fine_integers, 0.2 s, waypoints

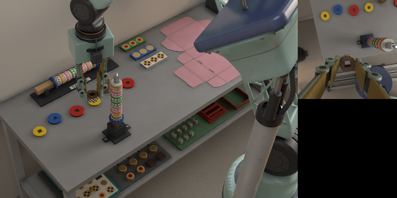R 596 234 323, 1 2 -100, -30 -95 -2, 41. Base. Camera -367 886 1463, 51 -48 -71, -65 -76 4
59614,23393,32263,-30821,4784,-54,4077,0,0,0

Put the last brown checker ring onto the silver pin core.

60378,19003,35263,-31074,4407,-56,3507,-1,9,1
